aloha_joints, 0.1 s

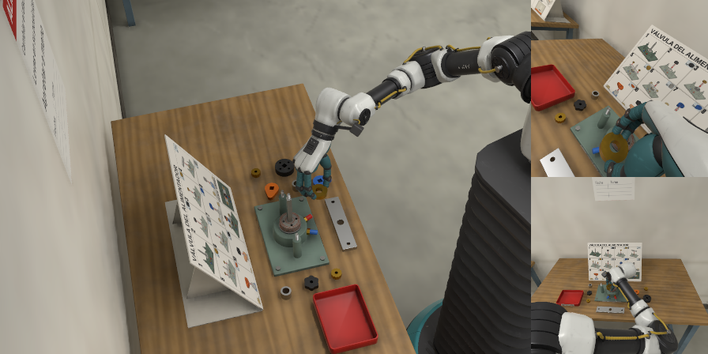R joints -3 53 114 61 -61 12, 434 -349 166, -4 25 -97, 98 19 1, 34, tips 15 22 124, 24 72 126, 6 71 125, -10 43 55, -22 42 51. Torso joints 447. Base. Camera 1062 681 1562, -28 -61 -74, -88 48 -5
[-0.060, 0.927, 1.990, 1.069, -1.073, 0.212, 0.36, 0.015, 0.022, 0.124, 0.024, 0.072, 0.126, 0.006, 0.071, 0.125, -0.010, 0.043, 0.055, -0.022, 0.042, 0.051, 0.447, 0.000, 0.000, 0.000]

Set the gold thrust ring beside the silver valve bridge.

[-0.275, 0.897, 2.088, 0.798, -0.926, 0.474, 0.20, 0.017, 0.044, 0.118, 0.022, 0.056, 0.122, 0.006, 0.063, 0.123, -0.010, 0.043, 0.056, -0.021, 0.041, 0.051, 0.447, 0.000, 0.000, 0.000]
